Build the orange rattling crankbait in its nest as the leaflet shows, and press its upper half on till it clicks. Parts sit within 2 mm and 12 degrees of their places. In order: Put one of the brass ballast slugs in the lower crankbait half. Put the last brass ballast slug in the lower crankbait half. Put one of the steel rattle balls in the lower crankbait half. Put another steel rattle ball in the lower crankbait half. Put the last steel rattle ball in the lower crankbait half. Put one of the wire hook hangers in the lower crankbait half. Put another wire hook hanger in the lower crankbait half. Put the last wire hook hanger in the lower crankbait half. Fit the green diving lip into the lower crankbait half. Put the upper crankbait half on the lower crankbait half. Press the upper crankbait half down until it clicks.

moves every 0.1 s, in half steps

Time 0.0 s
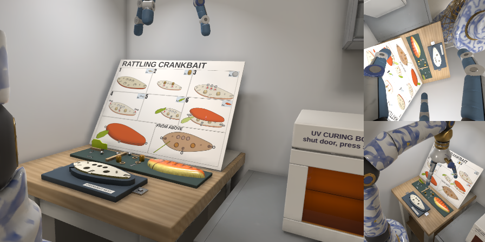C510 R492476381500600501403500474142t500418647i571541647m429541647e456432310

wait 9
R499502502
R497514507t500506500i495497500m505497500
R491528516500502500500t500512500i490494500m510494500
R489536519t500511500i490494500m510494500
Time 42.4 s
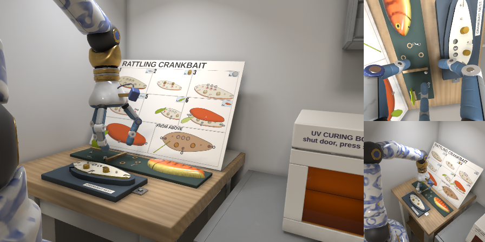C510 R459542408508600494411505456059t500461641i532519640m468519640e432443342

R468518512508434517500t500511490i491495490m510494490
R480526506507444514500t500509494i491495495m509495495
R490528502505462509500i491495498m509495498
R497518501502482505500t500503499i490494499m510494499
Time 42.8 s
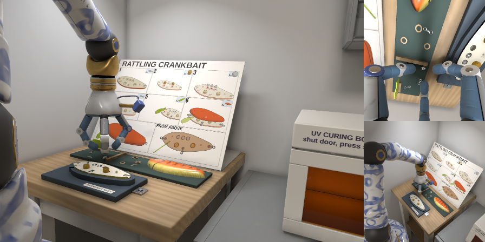C510 R455547409501600500432500426035t500472633i521513633m479512633e436442342

Rt500503499i491494500m509495500
R500500500500500500500t500505499i496497500m504497500
R500500500t500507500i496498500m503498500
Rt500510500m502499500
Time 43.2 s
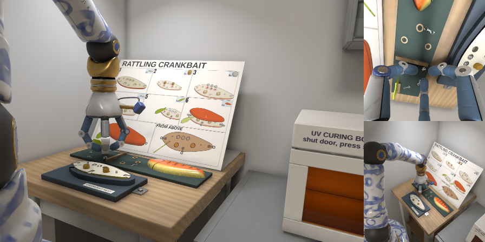C510 R455548409500600500433500426021t500478633i515508633m485508633e436442343

Rt500501499i496498498m504498498
Rt500501500i499500500m501500500
Ri499500500m501500500
Rt500505499i496498498m504498498
Rt500504500i501500500m499500500
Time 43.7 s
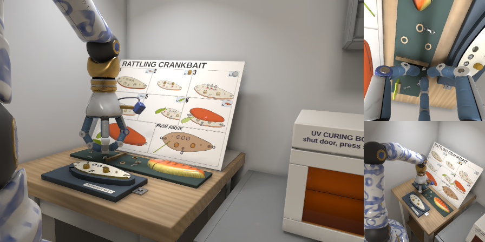C510 R455548409500600500433500426015t500481632i512507632m488507632e436442343

Rt500503498i497498498m503498498
Rt500501500i502501501m498501501
Rt500500501i502501501
hold
hold
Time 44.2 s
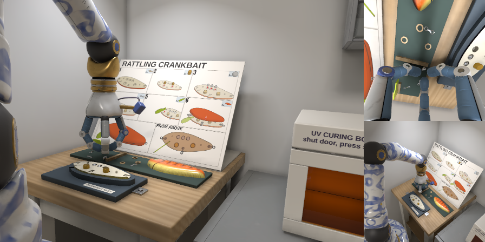C510 R455548409500600500433500426014t500484633i513508632m487507632e436442343

R500508500500510500500i500500501
R500516500500518500500t500503498i497498498m503498498e487508509
R500516500500512500500t500503500i498499500m501499501
R500510500t500502499i498499499m502499499
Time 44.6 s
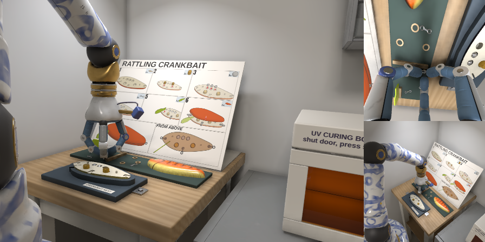C510 R455550409500600500427500432010t500487632i511507632m489507632e435443344

R503506499t500504498i495497497m505497497
R500502500t500501500i499500500m501500500
R497500503t500503499i496498498m504498498
R494500504t500499501i502501502m498501502
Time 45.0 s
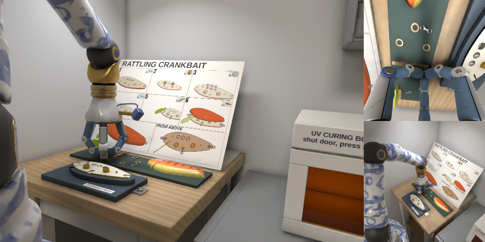C510 R455551409500600500427500432004t500489631i508505631m492505630e434444345

R494502504t500499501
R494504504i502501502m498501502
R494506504
R494504504
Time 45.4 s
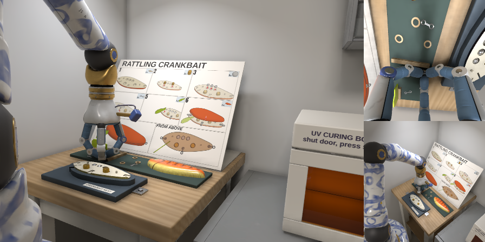C510 R453552410500600500427500432008t500488632i510506632m490506632e434444346

R492502503
R492500503
hold
hold
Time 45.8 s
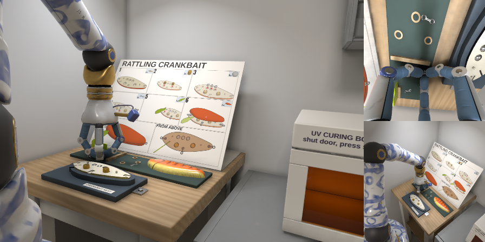C510 R452552411500600500427500432008t500488632i510506632m490506632e433445346

hold
hold
hold
R500502500t500498500i502501500m498501500
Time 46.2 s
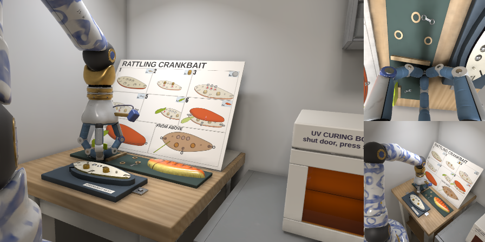C510 R452552411500600500427500432008t500488632i510506632m490506632e433445346

R500504500
R500504500
R500504500
hold
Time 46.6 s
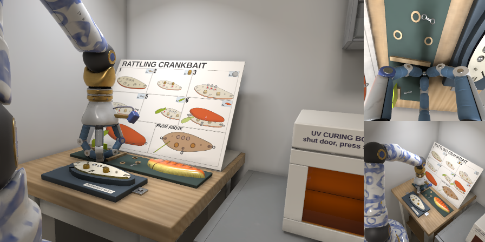C510 R452553411500600500427500432012t500486632i512507632m488507632e433445347

hold
hold
hold
hold
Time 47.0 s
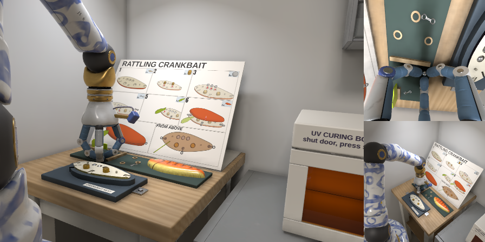C510 R452553411500600500427500432012t500486632i512507632m488507632e433445347

hold
hold
hold
R500502500
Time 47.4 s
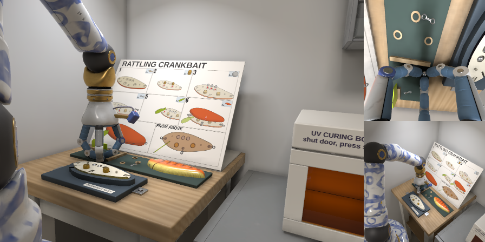C510 R452553411500600500427500432012t500486632i512507632m488507632e433445347

hold
hold
Rt500500501
Rt500505501i496498501m504498501
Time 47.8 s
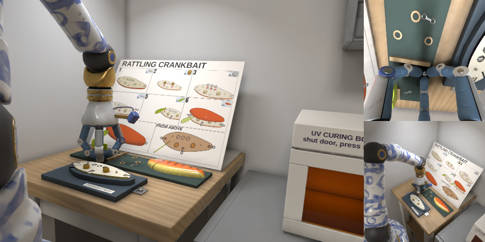C510 R452553411500600500427500432012t500486632i512507632m488507632e433445347

Ri496498500
Rt500505500i496497500
R498502499t500499499i501500499m505497499
Rm505497499
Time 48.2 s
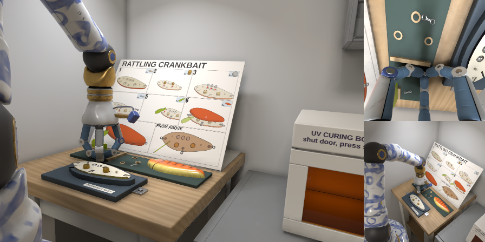C510 R452553411500600500427500432006t500488633i511507633m492504633e433445346

Rt500501499i499499499m501499499
Rt500504498i495497497m502499498
Rt500505498i494497497
Rt500504499i496497498
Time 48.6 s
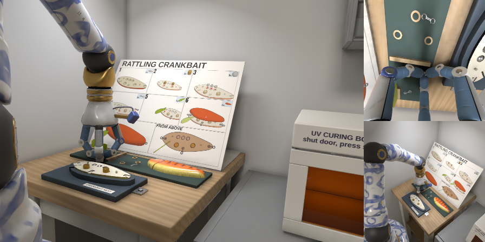C510 R452553411500600500427500432005t500489632i510507632m493504632e433445346

Rt500503499
hold
hold
R501488498500502500500
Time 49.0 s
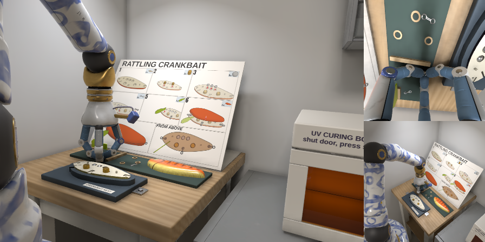C510 R452553411500600500427500432005t500489633i510507633m493504632e433445346

R503474493500510500500
R511468472500536500500t500503498i496496497
R519470449500564500500
R524480438500582500500e503476449
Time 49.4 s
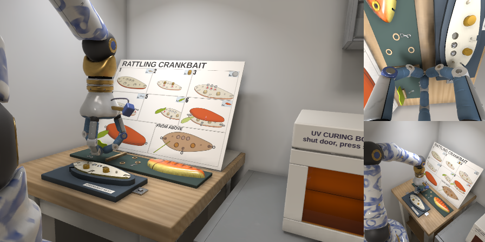C510 R455547403500600500408500462005t500489633i510507633m493504632e435441339

R524492436500590500500e502480452
R524498432498590499500e509480451
R526500428498584499500e519480449
R523502440498558499500e522482455
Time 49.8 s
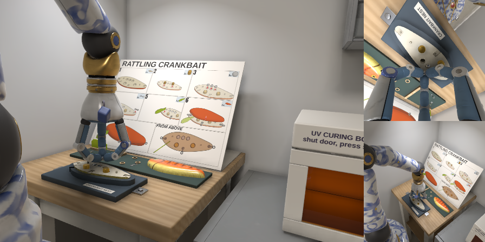C510 R460546388499600501403499525005t500489633i510507633m493504632e437436327

R516504455498528499500e521488468
R509502475
hold
R500500500498500499500
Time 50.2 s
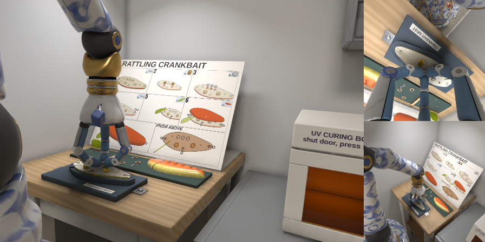C510 R462547383500600500405500532004t500489633i510507633m493504632e441434323

hold
hold
R501504503
R502510505
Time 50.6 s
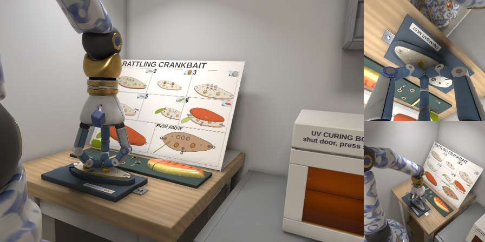C510 R462548384500600500405500532004t500489633i510507633m493504632e440435324

R501508503
hold
R500500500
hold
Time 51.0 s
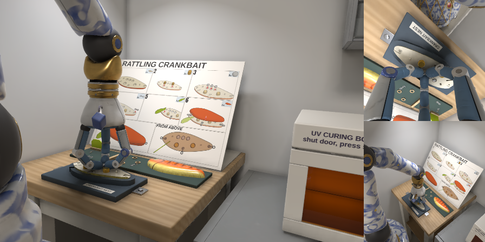C510 R462548384500600500405500532004t500489633i510507633m493504632e439435325

Ri497497498m501499499
Rt500501500i499499500
Rt500499500i501500500m499500500
Rt500498500i501501500m499501500
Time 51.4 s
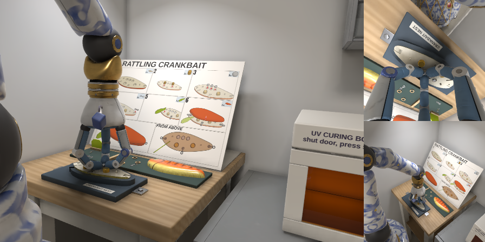C510 R462548384500600500405500532006t500488633i511507633m492504632e439435325

Rt500498499i502501499m498501500
Rt500497500i502501500m497502500
Rt500497500i503501500m497502500
Ri501500500m496503500
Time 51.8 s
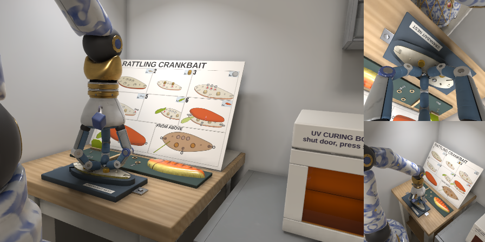C510 R462548384500600500405500532012t500485633i514508633m490506632e439435325

Rm497502500
hold
R499498502
R494490508
R486482522500494500500
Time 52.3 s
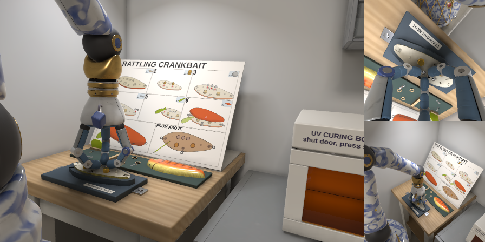C510 R461548385500600500405500532015t500484633i514508633m487508632e439435325

R473484545500474500500
R461492568500454500500
R451498579500436500500
R449502582502424501500
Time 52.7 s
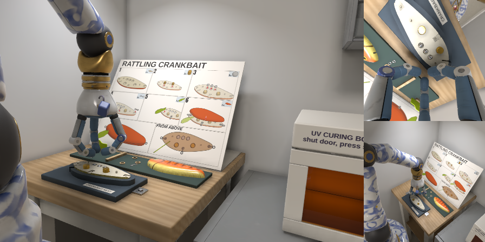C510 R453545398501600499400501500015t500484633i514508633m487508632e433439333

R449502582501430503500e473530556
R455504576501444503500e474532552
R467510553502466501500
R482514529502488501500
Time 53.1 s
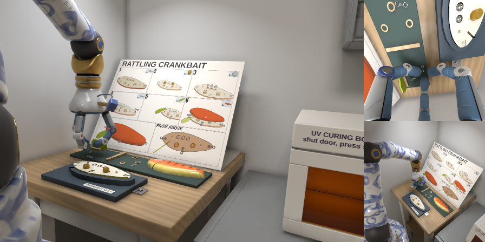C510 R444547414500600499409500459015t500484633i514508633m487508632e428445344

R492510514
R498504505502500501500
hold
hold
